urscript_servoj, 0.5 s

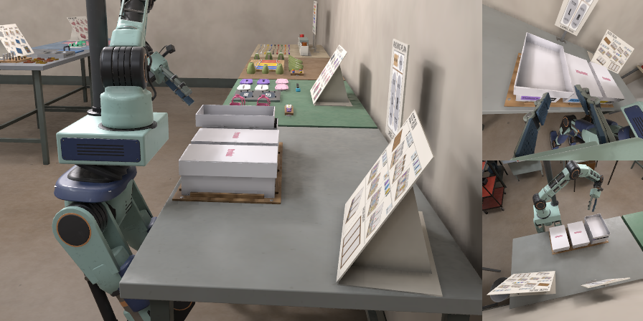R joints -97 56 11 70 -46 101 -82, 92 495 191, 74 -39 -55, 5 -78 62, 60. Torso joints 375. Base. Camera 443 -1364 524, -8 95 -29, 100 9 0
servoj([-1.6953, 0.9766, 0.1947, 1.2214, -0.8054, 1.7634, -1.4316])
rq_move(144)
set_torso([0.375])
set_base([0.000, 0.000, 0.0000])

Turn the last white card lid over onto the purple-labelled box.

servoj([-1.8057, 1.1449, 0.1979, 1.2993, -1.1177, 1.8311, -1.7964])
